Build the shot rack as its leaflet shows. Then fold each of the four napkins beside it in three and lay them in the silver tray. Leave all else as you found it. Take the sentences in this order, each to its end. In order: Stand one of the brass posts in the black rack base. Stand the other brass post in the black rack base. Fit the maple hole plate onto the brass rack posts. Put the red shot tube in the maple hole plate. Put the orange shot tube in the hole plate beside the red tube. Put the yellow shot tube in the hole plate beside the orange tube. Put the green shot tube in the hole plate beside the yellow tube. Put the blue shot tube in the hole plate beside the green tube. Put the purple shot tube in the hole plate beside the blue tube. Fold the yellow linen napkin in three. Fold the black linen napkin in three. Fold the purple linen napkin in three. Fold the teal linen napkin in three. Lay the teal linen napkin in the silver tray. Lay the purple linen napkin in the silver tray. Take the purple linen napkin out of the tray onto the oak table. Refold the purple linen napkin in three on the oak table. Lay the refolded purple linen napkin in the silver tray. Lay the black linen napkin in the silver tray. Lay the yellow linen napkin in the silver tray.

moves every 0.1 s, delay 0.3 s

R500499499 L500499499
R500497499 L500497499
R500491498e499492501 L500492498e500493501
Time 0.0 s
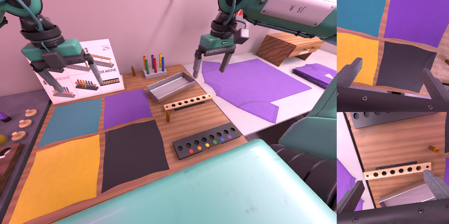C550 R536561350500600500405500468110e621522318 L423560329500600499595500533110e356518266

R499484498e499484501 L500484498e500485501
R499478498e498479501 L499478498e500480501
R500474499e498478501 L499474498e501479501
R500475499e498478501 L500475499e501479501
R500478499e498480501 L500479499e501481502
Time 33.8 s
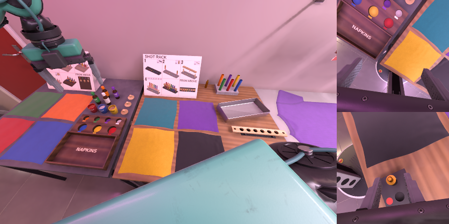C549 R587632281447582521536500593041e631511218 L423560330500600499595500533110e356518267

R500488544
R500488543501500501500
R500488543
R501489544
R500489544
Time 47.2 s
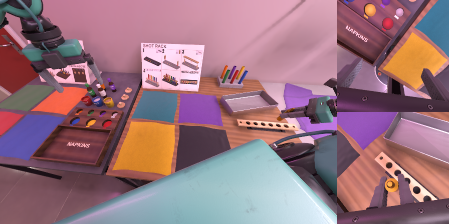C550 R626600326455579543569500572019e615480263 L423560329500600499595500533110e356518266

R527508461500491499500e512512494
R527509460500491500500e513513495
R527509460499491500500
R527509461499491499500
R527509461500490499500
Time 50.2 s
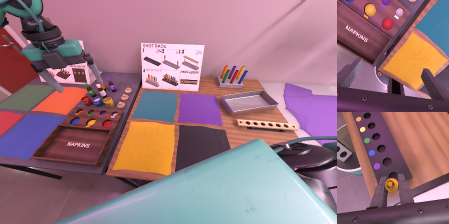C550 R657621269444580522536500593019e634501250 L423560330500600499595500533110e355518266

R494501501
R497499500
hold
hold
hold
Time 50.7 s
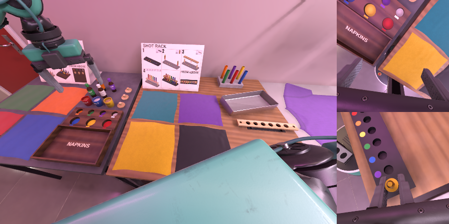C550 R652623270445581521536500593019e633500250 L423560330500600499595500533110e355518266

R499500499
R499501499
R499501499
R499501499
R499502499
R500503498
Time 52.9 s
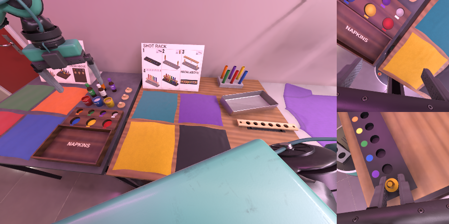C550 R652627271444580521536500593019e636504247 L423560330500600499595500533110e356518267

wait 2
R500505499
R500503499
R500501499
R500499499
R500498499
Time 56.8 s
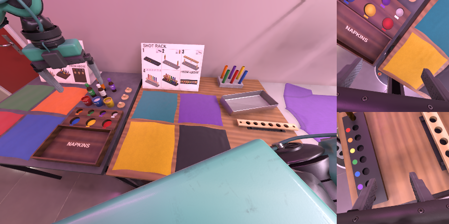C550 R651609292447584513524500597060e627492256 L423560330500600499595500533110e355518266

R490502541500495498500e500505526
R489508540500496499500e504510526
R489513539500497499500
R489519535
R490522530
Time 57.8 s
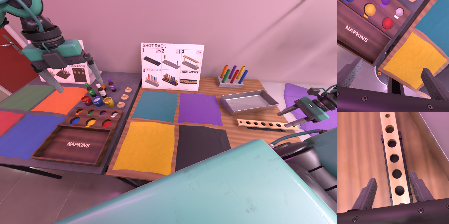C550 R642618332450586505511501599060e631501279 L423560329500600499595500533110e355518266

hold
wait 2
R498502499500500499496
R495506499
R492510499e501505506
R491514500501500500500e502507507
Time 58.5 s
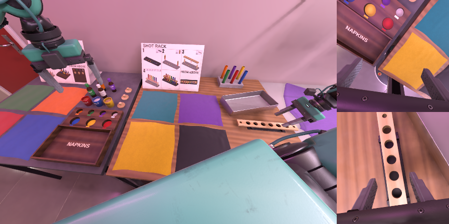C550 R641620334450587506511500599060e632503280 L423560329500600499595500533110e355518266

R490516500
R489517500501499500500
R489516500
R491515500501500499500
R493512499
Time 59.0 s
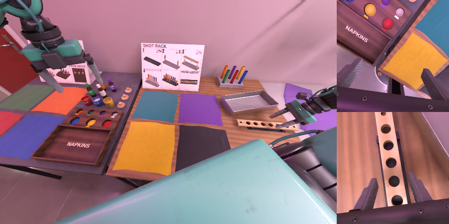C550 R637627334451587506511500599056e633505282 L423560329500600499595500533110e355518266

R494507499
R497503499
hold
hold
hold
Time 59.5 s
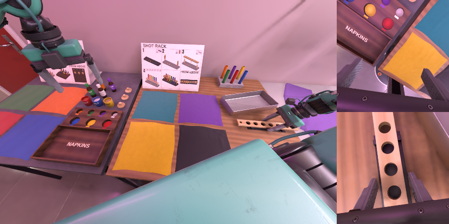C550 R633634335451587507511498599056e635510284 L423560329500600499595500533110e355518266

R499499499500500500460
R499499499500500500460
R499499499500500500460
R500499499500500500490
R500499499500500500490
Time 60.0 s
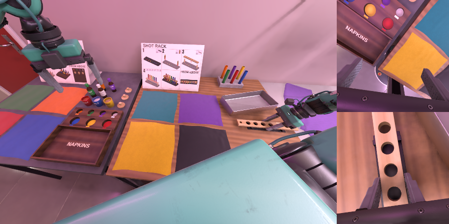C550 R633635335451587507511499599040e635510284 L423560329500600499595500533110e355518266

R499499499500500500490
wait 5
R500492498
R500485498
R499475499
R499467499e488478495
R499463497e486475493
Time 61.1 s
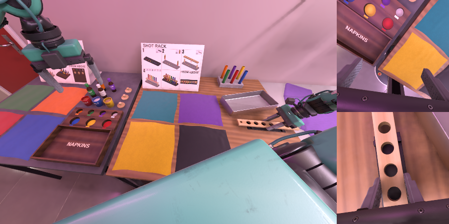C550 R633633334451587506511499599039e634509283 L423560329500600499595500533110e355518266

R498464493e486476490
R496468485
R494474476
R492484468
R492493464
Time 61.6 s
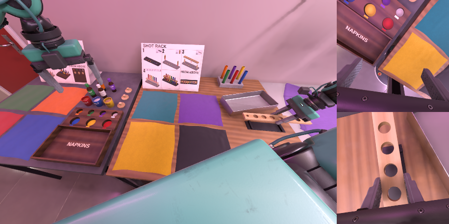C550 R632616333452587507511499599039e628497279 L423560329500600499595500533110e355518266

R492499463e493489484
R491501462e492490485
R490501462e493491484
R491500463e494491483
R491500463e494492483
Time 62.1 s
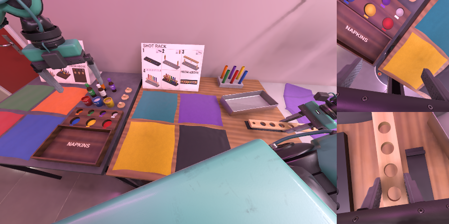C550 R628611315451587507511498599039e623488268 L423560329500600499595500533110e355518266

R491501463e494493483
R492501464e494494484
R492500467e494494486
R494500474e495495490
R496500482e496497494
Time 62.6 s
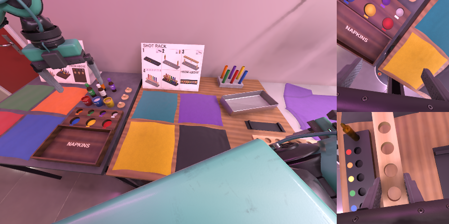C550 R623612296451587507511498599039e619483258 L423560329500600499595500533110e356518266

R498499490
hold
hold
hold
R499500495
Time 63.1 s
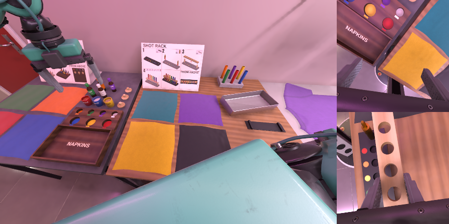C550 R620612286451587506511499599039e617481252 L423560330500600499595500533110e356518266

R499501491
R499502486
R498503482
R498503480
R499503481
R499503485
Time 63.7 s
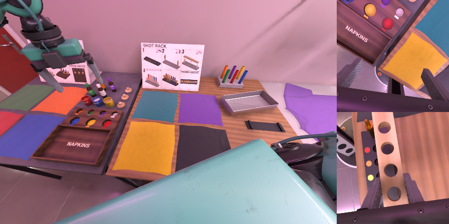C550 R620613282451587506511499599039e617481251 L423560330500600499595500533110e356518266

R499502489
R499500494
hold
hold
R500499498500499501500
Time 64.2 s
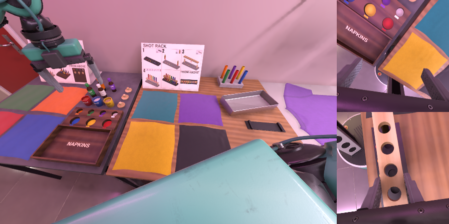C550 R619615274451587506511499599039e617482247 L423560330500600499595500533110e356518266

hold
R499500498
R499502499
R499503499
R500504499e504502504
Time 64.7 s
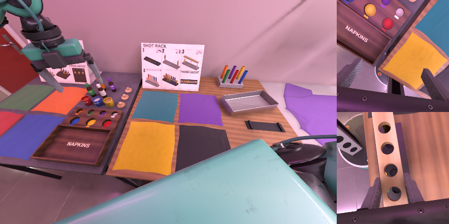C550 R619615274450587506510499600039e617482247 L423560330500600499595500533110e356518266

R500504499e504503504
R500504499e504503502
R499502498501500500500e502502501
Re501500501
hold
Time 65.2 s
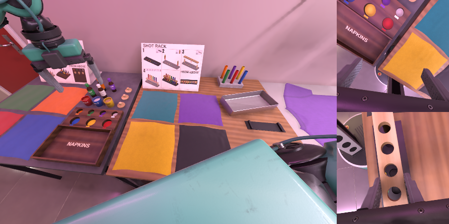C550 R619618274450587506510499600039e619484248 L423560330500600499595500533110e356518266

hold
R500501500
R500503500
R500504499
R500504499
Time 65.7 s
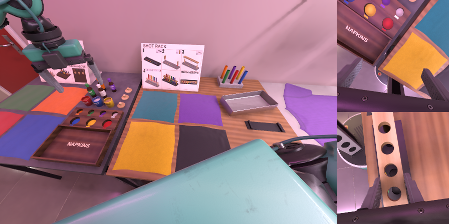C550 R619619274450587506510498599039e620484248 L423560330500600499595500533110e356518266

R500503499
R499502499500500500500
R499503499
R499504499
hold
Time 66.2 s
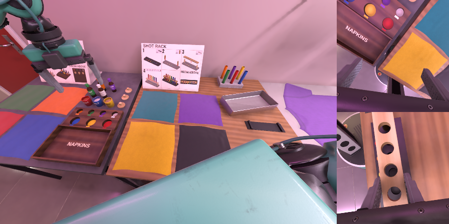C550 R619621274451587506510499599039e621486248 L423560330500600499595500533110e356518266

hold
R499506499
R499507499
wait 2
R499505499
R499503499
R499502499
R499500499
hold
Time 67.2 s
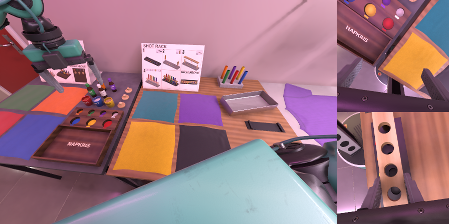C549 R620621274451587506510498599039e622486248 L423561330500600499595500533110e356518267

hold
hold
R499500499500500500517
hold
hold
hold
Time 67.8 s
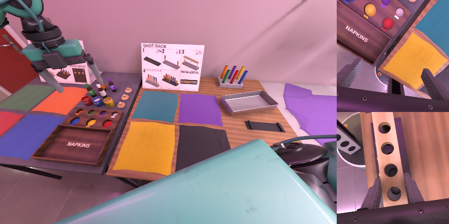C550 R619621274451587506510499599039e621486248 L423560330500600499595500533110e356518266

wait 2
R500497499 L499497499
R500490499e500491501 L499491499e500492500
R500482499e501483502 L500482498e500483500
R499477499e500478501 L500477498e500478500
R499477498e499478500 L500477498e500479500
R500479499e501480501 L499480499e500480501
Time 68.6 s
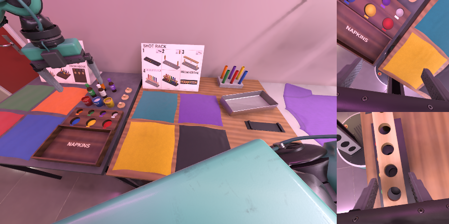C550 R619620274451587506510499599056e621486248 L423560330500600499595500533110e356518266

R500486499e503487502 L499486499e500486501
R499495499
hold
hold
hold
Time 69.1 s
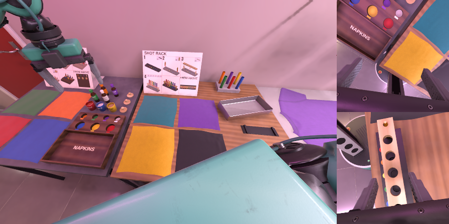C550 R619621274451587506510499599056e621486248 L423560330500600499595500533110e356518267

hold
R500497507500502501482
R500494517500504502500
R499491528501507503500
R499488537501509504500
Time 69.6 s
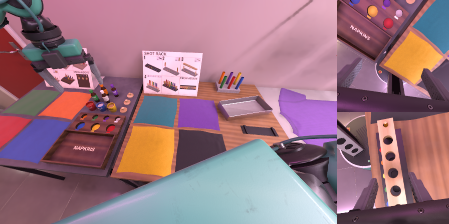C550 R619621274451587506510499599056e621486248 L423560330500600499595500533110e356518266

R499487543502510504500e502501509
R499486546502511504500e502502510
R499486547502512505500e503503509
R500486546502512505500
R500486546502512505500
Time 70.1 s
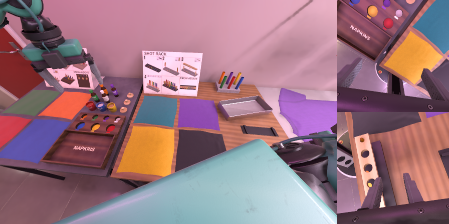C550 R619616291447584514523498597038e622486251 L423560330500600499595500533110e356518267

R499486547502512504500
R498488548502513504500e504505512
R498489548503514504500e505505513
R497490548503515503500
R498491548503516503500
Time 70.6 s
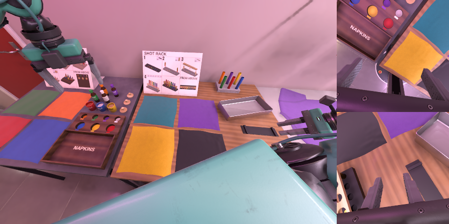C550 R620609317445578528544499590038e624488256 L423560330500600499595500533110e355518266

R497493547503517503500
R496495546503518502500
R496496544503518501500e505508513
R496497542503517501500
R496498540503517501500
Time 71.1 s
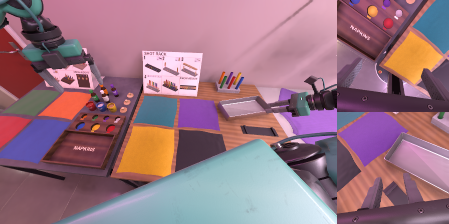C550 R619604344450573546567499574038e627492262 L423560329500600499595500533110e355518266

R496498539502518501500
R497498539502518501500
R496498539503518501500
R496499539503517500500
R497500540503517500500
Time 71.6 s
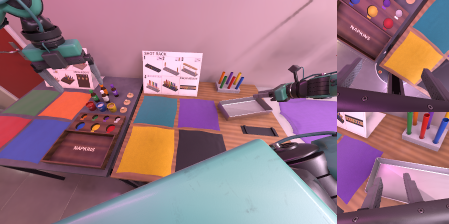C550 R617603368466570563587499549038e630497269 L423560329500600499595500533110e355518266

R497501542502518500500
R497503543502518501500e508529528
R498506544502517500500
R499509544502515500500
R501514541502512500500
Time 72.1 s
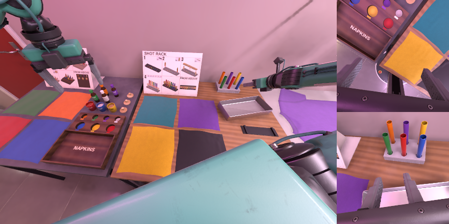C550 R616603391487567573598499518038e634507279 L423560329500600499595500533110e355518266

R503518536501509500500e507547526
R503515526501506499500e505540519
R502510516501504499500e502528513
R501504507e501516507
Re500507504
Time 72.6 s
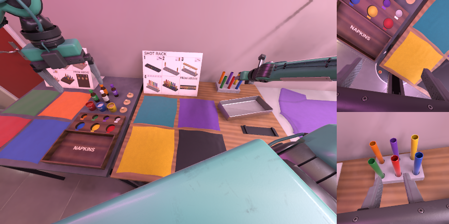C550 R616610414505565576600500493038e638526295 L423560329500600499595500533110e356518266

hold
hold
hold
hold
R500498498
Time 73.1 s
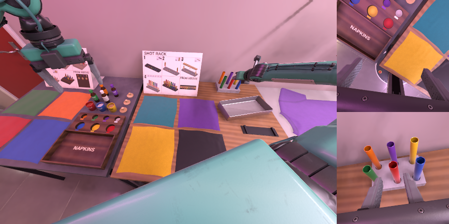C550 R617613419508564576599500490038e639534298 L423560329500600499595500533110e355518266

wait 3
R500500500
R500503504
R501508508
R502512510
R502513512
R502513513
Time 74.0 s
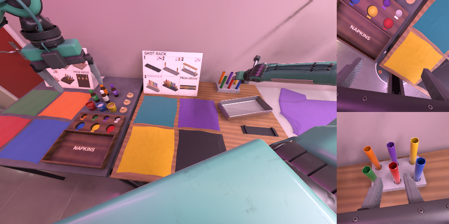C550 R617614420508564576599500490038e638535299 L423560329500600499595500533110e355518266

R501513513
R501512512501501499500
R501508509
R501505505
R500501502
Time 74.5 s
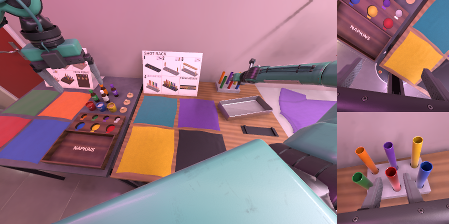C550 R619621427508564576599499490038e634538308 L423560329500600499595500533110e355518266

hold
hold
hold
hold
R499498499500500500496
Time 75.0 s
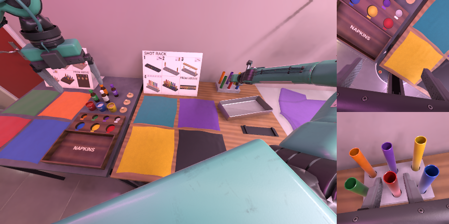C550 R619625431509564577599499489038e632539312 L423560329500600499595500533110e355518266

hold
R500498498
R500498498500500500496
hold
R500498499500500500496
hold
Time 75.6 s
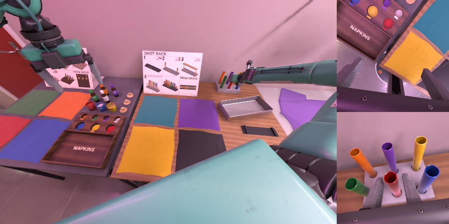C550 R619625431509564577599499489030e632539312 L423560329500600499595500533110e355518266

R499498498500500500496
hold
R500498498500500500496
hold
R500499499500500500496
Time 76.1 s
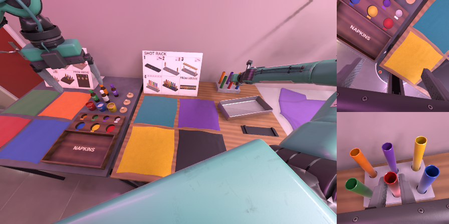C550 R619625431509564576599499489022e632539312 L423560329500600499595500533110e355518266

hold
hold
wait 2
R500491498
R500481498e501492496
R498468495e502485492
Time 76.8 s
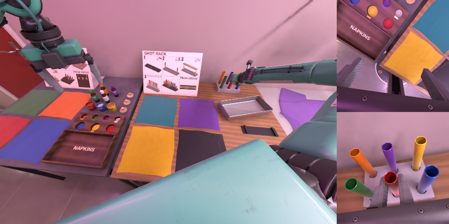C550 R619625431509564576599499489019e632539312 L423560329500600499595500533110e356518266

R498462490e503479487
R498466479e507480480
R497476469e506477478
R497481461e503470476
R498483456500499499500e503468471
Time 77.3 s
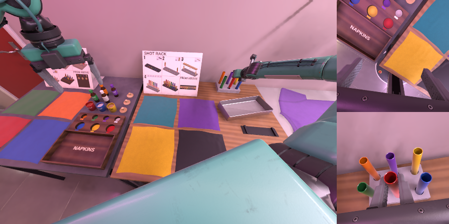C550 R619616429509564576599499489019e633533307 L423560329500600499595500533110e355518265

R497485454500495499500
R497489453500490500500
R498493455500487500500
R499496459499484500500
R499498463499483500500
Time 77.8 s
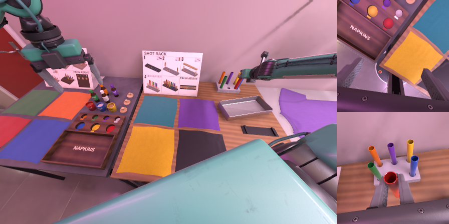C550 R617604409507563577600499492019e637519291 L423560329500600499595500533110e355518266

R498498464499483500500
R498498464500482500500
R499498464500482500500
R498498464499482501500
R498498464499482500500e495488485
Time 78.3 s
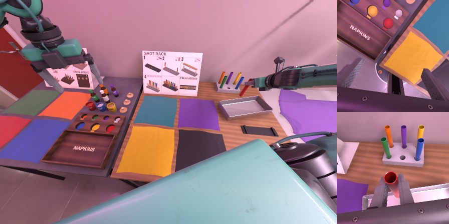C550 R616602388485564575598499521019e637509274 L423560329500600499595500533110e355518266

R497499463500482500500e495489487
R496499461500482500500
R496498460500483500500
R495498458499483500500
R494499456499482500500
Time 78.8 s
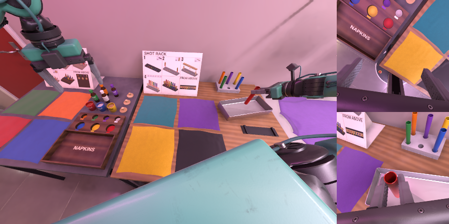C550 R615602369461564566586499551019e636504263 L423560329500600499595500533110e355518266

R493499454500482500500
R491500452500482500500e493491489
R489499451499482500500
R487500450499483500500
R486500450500484500500
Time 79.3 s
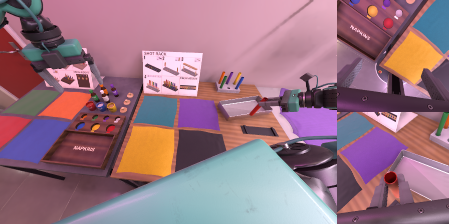C550 R611602346442564551566500575019e633500253 L423560329500600499595500533110e355518266

R485500450500485500500e491489488
R485500450499485499500
R485500450499486499500
R485500450500486500500
R486501450500486500500e489490491
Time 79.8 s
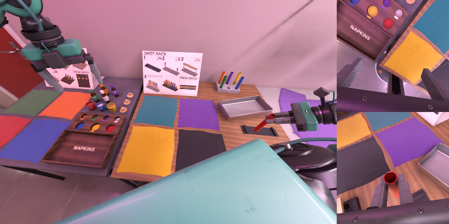C550 R604602320430564532541499591019e629495245 L423560330500600499595500533110e355518266

R487501450499486499500
R489502451499489499500
R492504454499493500500e486483508
R495504461e485479529
R497503472e488483529
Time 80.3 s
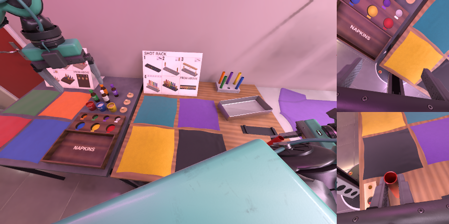C550 R596603294425564514518499598019e622489238 L423560330500600499595500533110e356518267

R499502484e494491517
R500500493500499499500e498497508
hold
R500499498
hold
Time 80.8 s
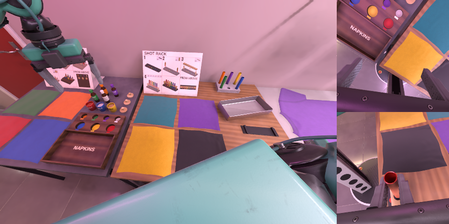C550 R593605277424564509512500599019e617482245 L423560330500600499595500533110e356518266

hold
R500500499
hold
R500500499
hold
hold
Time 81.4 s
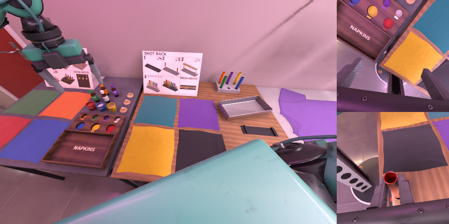C550 R593605277424565509511500599019e617482246 L423560330500600499595500533110e356518266

hold
R499500500
R499501500
R499503500
R500504499501500500500
R500505499
R500506499
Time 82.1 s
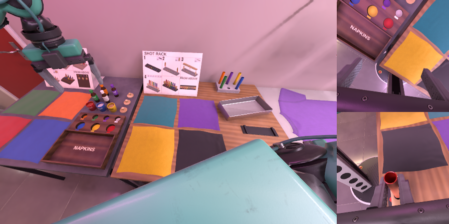C550 R593606277424565508511500599019e617482246 L423560330500600499595500533110e356518266

R499506499
R499506499
R500504498
R500501498
hold
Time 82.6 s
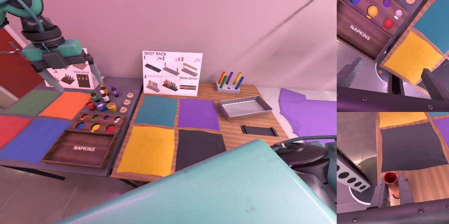C550 R593609277424564509511499599019e620485246 L423560330500600499595500533110e356518266

hold
R500503499
R500508499
R500512499
R500514499
R500515499
